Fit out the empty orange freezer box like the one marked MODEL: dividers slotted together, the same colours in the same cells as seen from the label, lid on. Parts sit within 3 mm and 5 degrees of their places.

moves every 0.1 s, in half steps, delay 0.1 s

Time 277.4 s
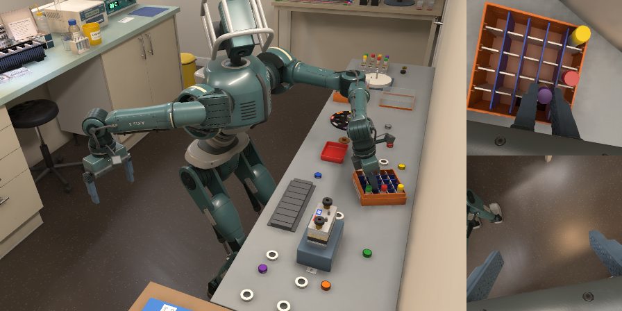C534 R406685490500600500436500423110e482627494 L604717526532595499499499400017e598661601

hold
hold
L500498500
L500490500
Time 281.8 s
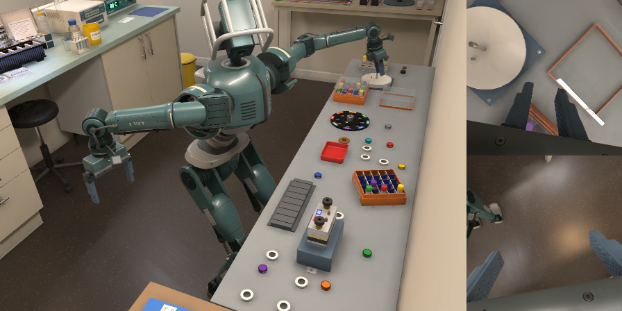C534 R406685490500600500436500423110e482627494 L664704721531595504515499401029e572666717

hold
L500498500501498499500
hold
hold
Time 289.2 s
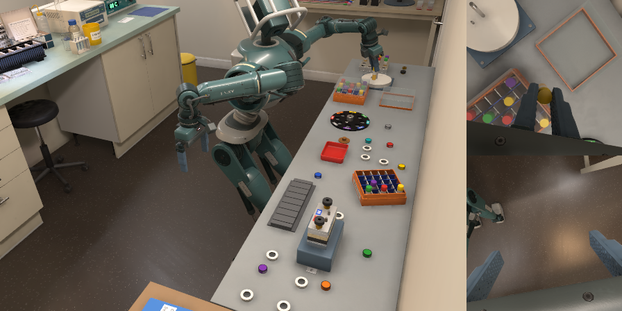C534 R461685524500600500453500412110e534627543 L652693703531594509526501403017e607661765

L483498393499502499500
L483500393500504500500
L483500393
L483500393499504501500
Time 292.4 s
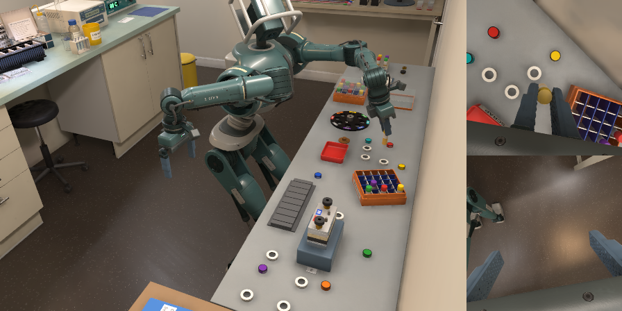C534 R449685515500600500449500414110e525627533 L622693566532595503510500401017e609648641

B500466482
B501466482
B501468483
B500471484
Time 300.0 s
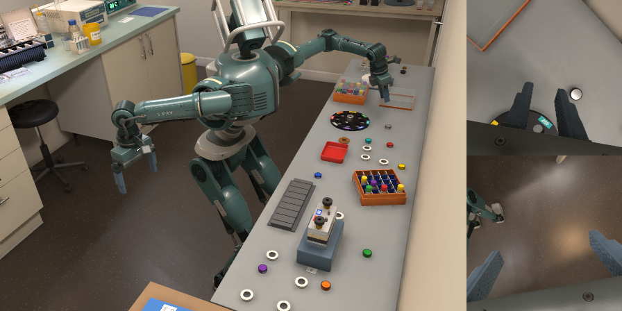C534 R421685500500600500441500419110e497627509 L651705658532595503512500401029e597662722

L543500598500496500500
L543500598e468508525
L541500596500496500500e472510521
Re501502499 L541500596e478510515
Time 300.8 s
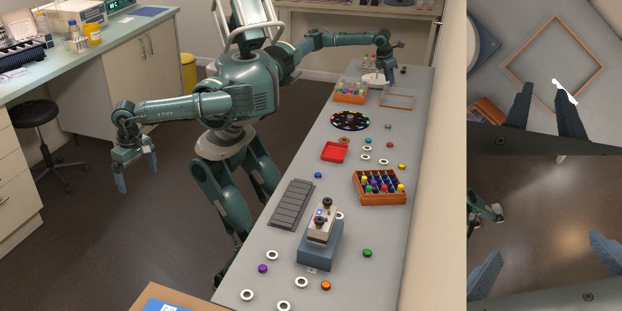C534 R421685500500600500441500419110e497627509 L670705702532595505516500401029e585664731

L538500588500498500500
L532498574501496499500
L523498552
L514500529
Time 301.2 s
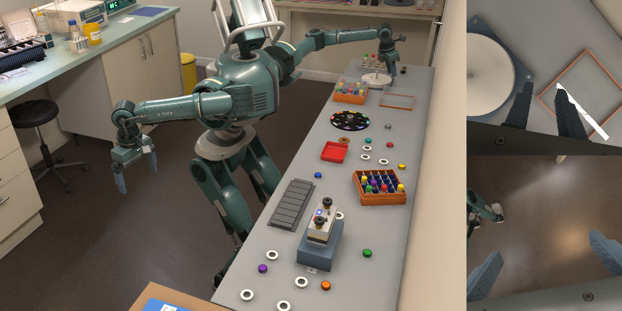C534 R421685500500600500441500419110e497627509 L678705721532595505518500402029e587664730

L507500513
hold
hold
hold
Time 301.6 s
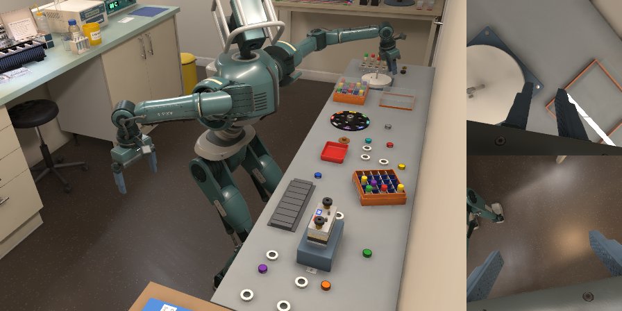C534 R421685500500600500441500419110e497627509 L680705725532595506518500402029e588664729

hold
B500504502
B500511506
B500517509
B499522511
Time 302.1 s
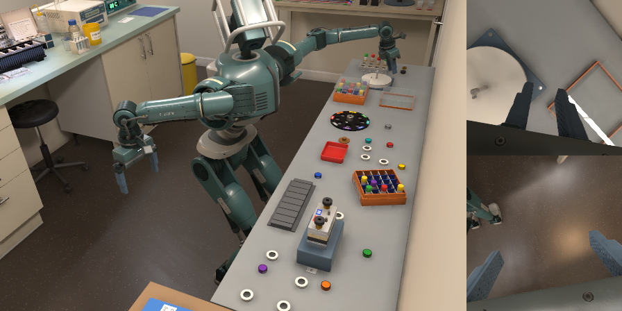C534 R423685501500600500442500419110e499627510 L680705728532594507519501402029e588664731

B499526513
B499529516
B500532517
B500534518
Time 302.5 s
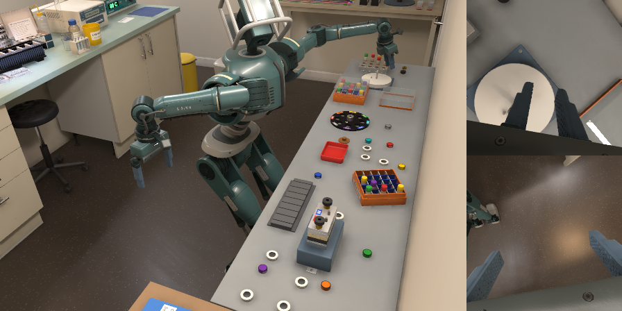C534 R435685507500600500445500417110e510627519 L682705744532595508523500403029e590664744

B499535519
B499536519
B499535518
B499533517
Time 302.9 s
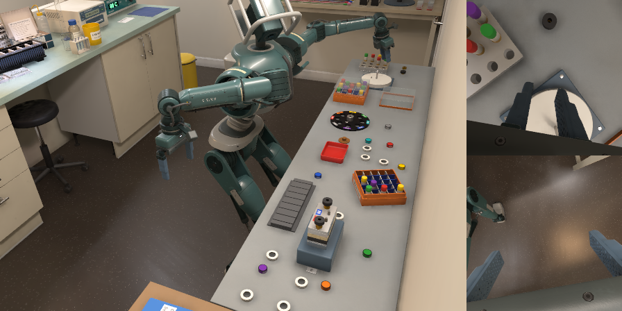C534 R451685516500600500450500414110e525627533 L684705767531595509528500404029e592664762

B499530516
B499527514
B500523512
B500518510
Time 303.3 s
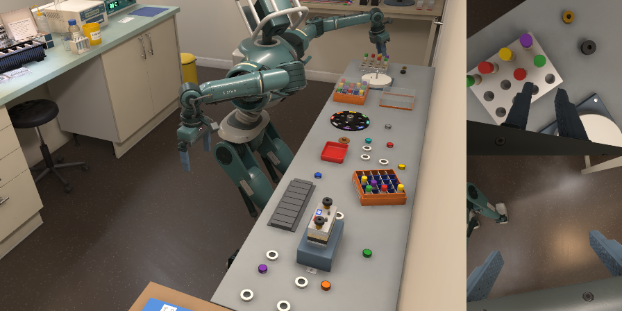C534 R464685525500600500454500411110e537627546 L685705788531595511533500406029e593664777

B500512507
B500507504
hold
hold
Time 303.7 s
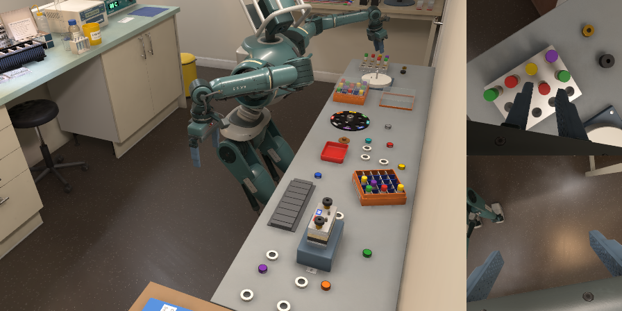C534 R470685530500600500456500410110e543627551 L684705797530595512535500406029e593664784

hold
hold
hold
L501506499
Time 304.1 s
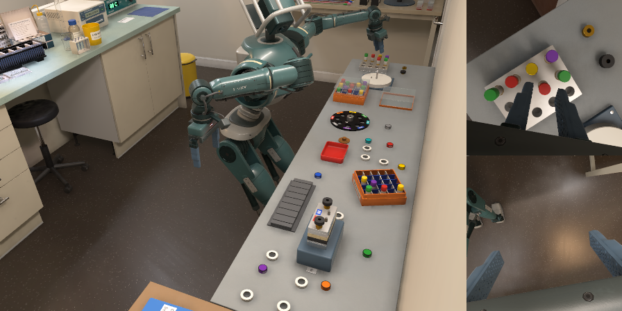C534 R470685529500600500456500410110e543627551 L684705796530595512535500406029e593664784

L501514499
L501526499
L501534499
L501538499
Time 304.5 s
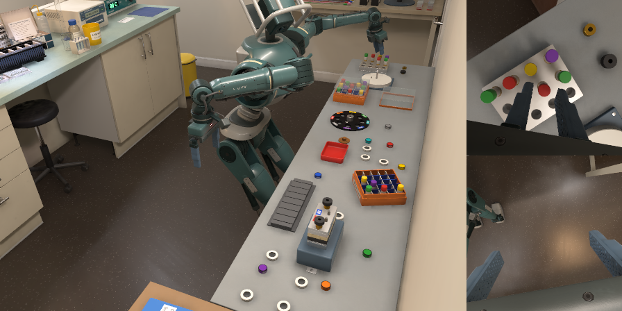C534 R470685529500600500456500410110e543627551 L685708796530595512535500406029e593664784

L501536499
L501526499
L500514500
L500506500
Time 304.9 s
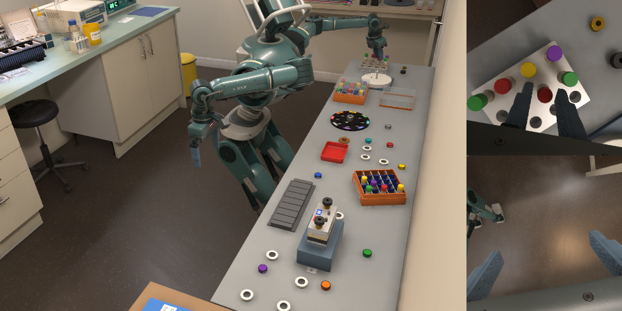C534 R470685529500600500456500410110e543627551 L685716796530595512535500406029e593664784

L500502500
hold
L500500500500502500485
hold
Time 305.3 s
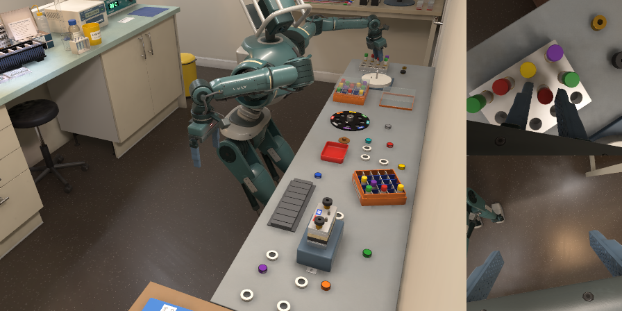C534 R470685529500600500456500410110e543627551 L685717796530595512535500406029e593664784

hold
hold
L500498500500500500495
L500490500
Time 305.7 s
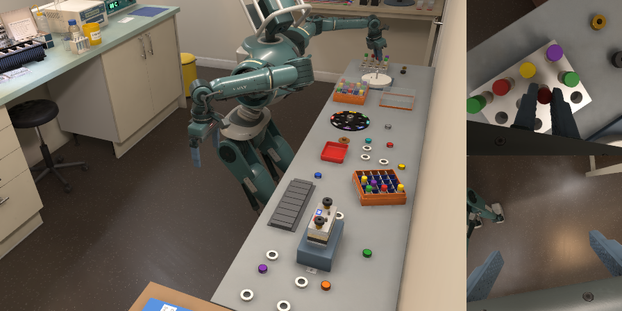C534 R470685529500600500456500410110e543627551 L685717796531595512534500406017e593664784

L500480500
L500460500
L500442500
L501426499
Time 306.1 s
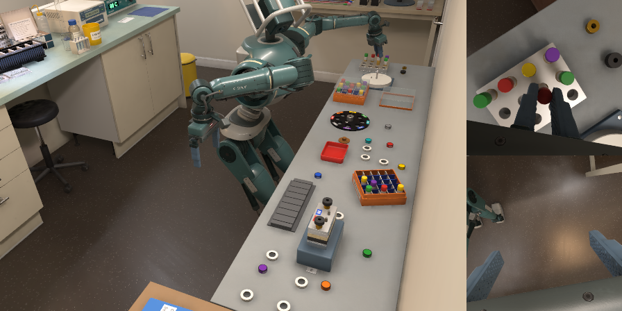C534 R470685529500600500456500410110e543627551 L685710796531595511534500406017e593664784

L500422494
L497430480
L495446462
L491466437
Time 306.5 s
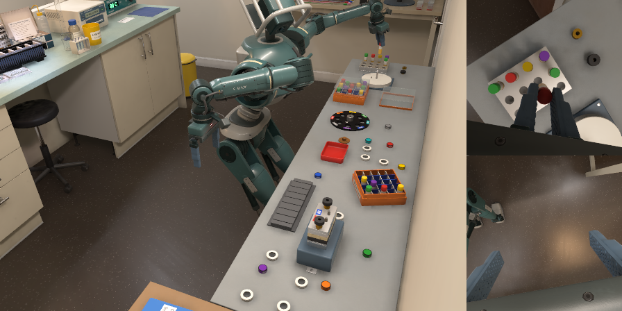C534 R470685529500600500456500410110e543627551 L685694793531595511534500406017e595663783

L486484416500502500500
L484496403
L484500397499502501500
L484502394499504501500
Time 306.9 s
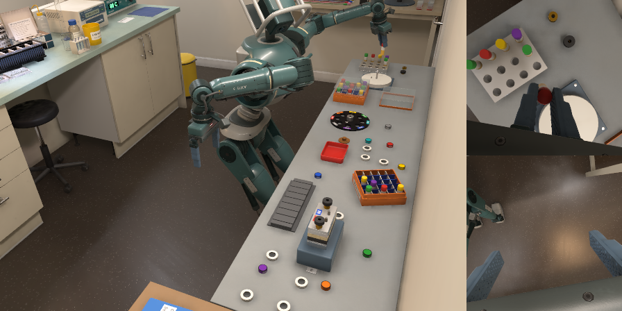C534 R470685529500600500456500410110e543627551 L682691774531594512534501406017e595662784

L484502394
L484500397
L483500396500502500500
L483500396500504500500
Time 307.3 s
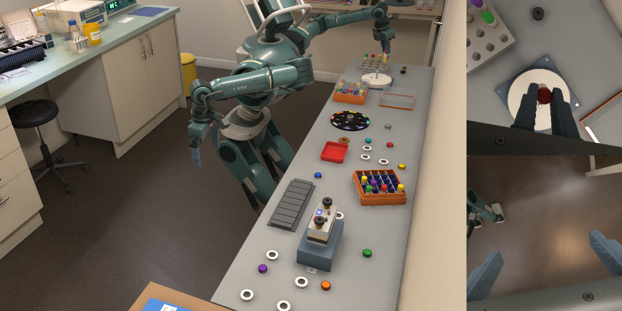C534 R470685529500600500456500410110e543627551 L678691751531594511532500405017e598662782

L484502394499504501500
Re500500500 L485502396e543486469
L485500396500502500500
L484496397500502500500
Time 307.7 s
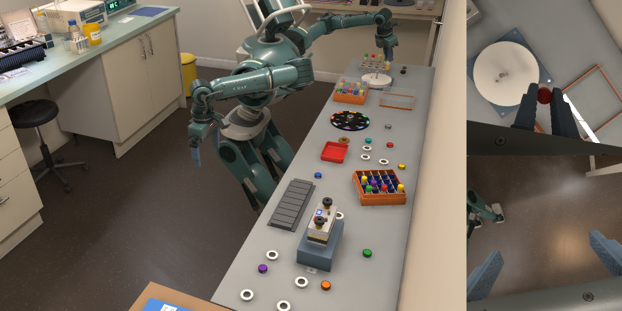C534 R470685529500600500456500410110e543627551 L675691728531594510530500405017e607660776

L483502396499504501500
L484502394
L484500397500502500500
L484500397500502500500
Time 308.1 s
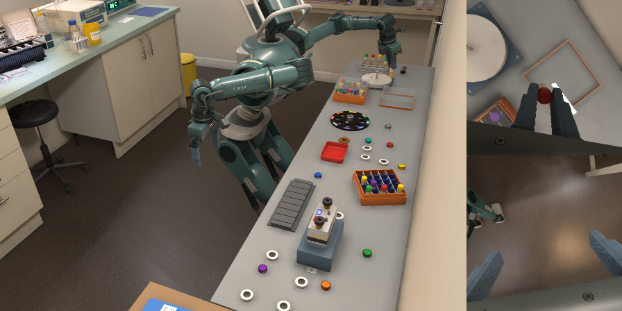C534 R470685529500600500456500410110e543627551 L671691705531595509528500404017e618658766

L484500397500504500500e546484431
L484500394e543482425
L484500394
L484500397500502500500
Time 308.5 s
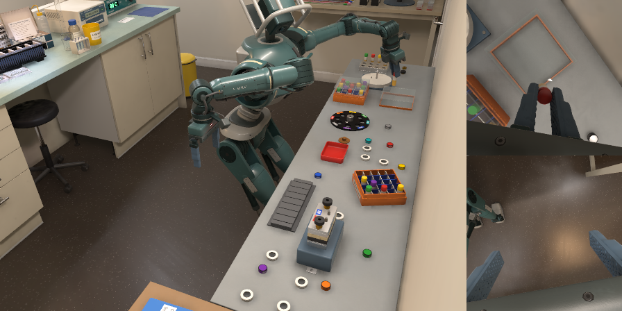C534 R470685529500600500456500410110e543627551 L668691681531595509526501404017e629654750

L484500397499504499500
L485500396
L485500396500502500500e517488409
L483500396500504500500e511488403
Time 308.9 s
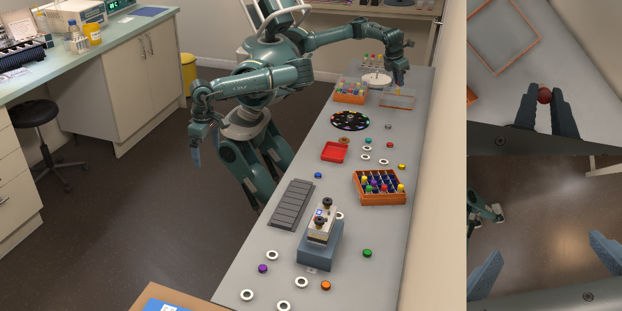C534 R470685529500600500456500410110e543627551 L664691659531595509525500403017e636653730

L483500396e504490405
L485500396
L485500396499502499500
L483500396499504499500
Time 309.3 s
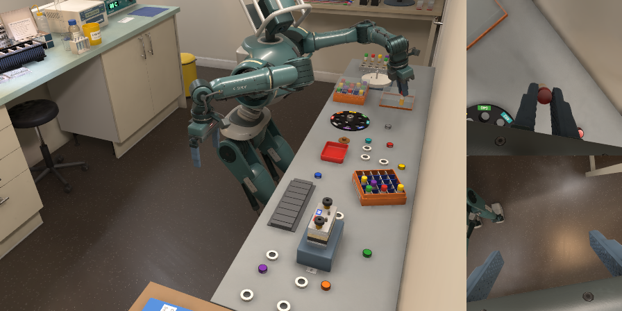C534 R470685529500600500456500410110e543627551 L661691635531595508523501403017e637650708

L484500397
L486500407500502500500
L489500421e468494423
L493500444497502500500e476494447
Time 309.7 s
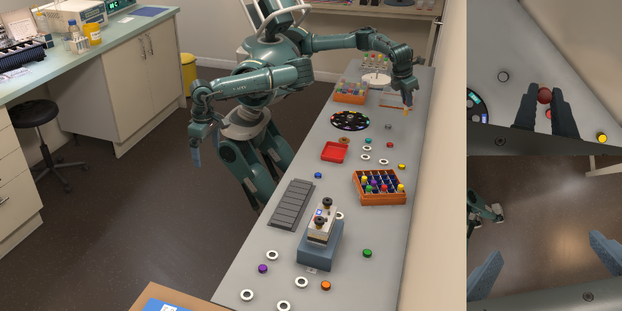C534 R470685529500600500456500410110e543627551 L657691614531595508522501402017e632650686

L496500466
L497500486
hold
hold
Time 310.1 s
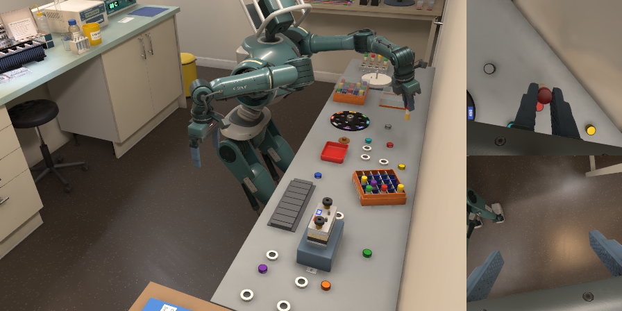C534 R470685529500600500456500410110e543627551 L656691608531595507521500402017e628650678

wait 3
B500499499
B500495498
B500490495
B500485492
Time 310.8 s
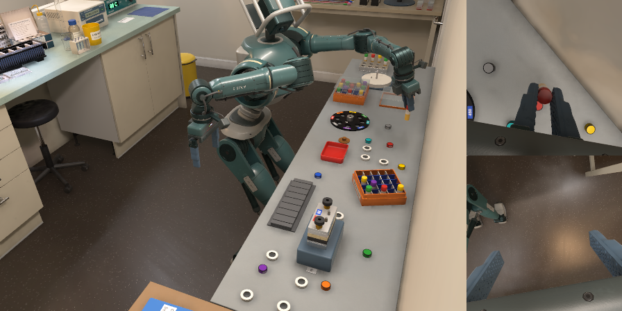C534 R469685529500600500456500410110e542627550 L656691607531595506521500402017e628650677

B500481490
B501477488
B501473486
L501500499 B500469484
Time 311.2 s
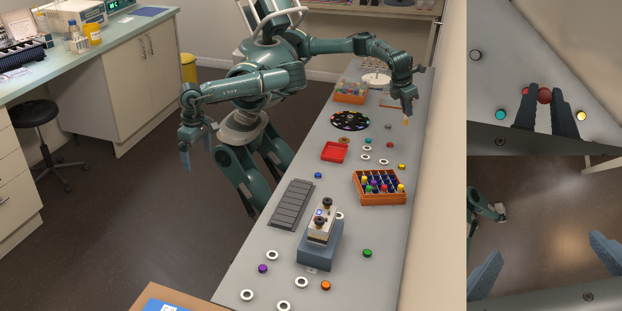C534 R462685523500600500453500412110e535627543 L650691596532595505518500402017e625650667

B500467483
B500465482
B500464481
B500464481
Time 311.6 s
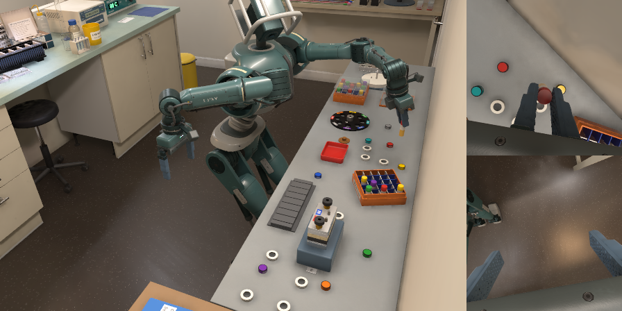C534 R448685514500600500449500414110e522627530 L640691576532595504513500401017e618650648

B501464481
B501465482
B500466482
B500468483
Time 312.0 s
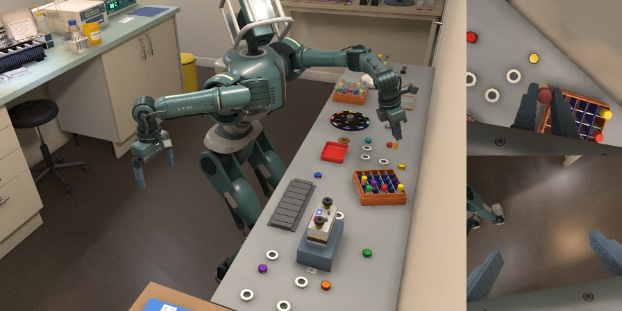C534 R432685504500600500444500417110e507627516 L627691555532595502507500400017e609650629

B500471485
B500475487
B500479489
B501484492
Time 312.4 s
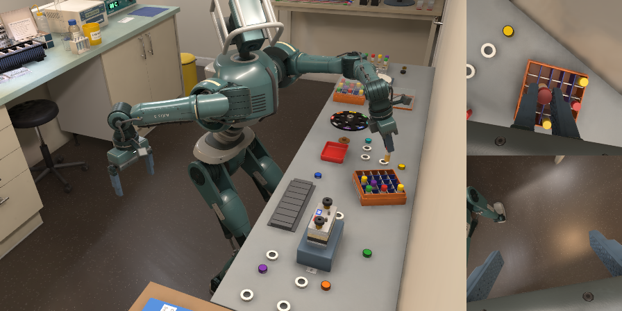C534 R418685497500600500440500420110e494627505 L616691539532595501502500400017e602650613

B501489494
B500493496
hold
hold
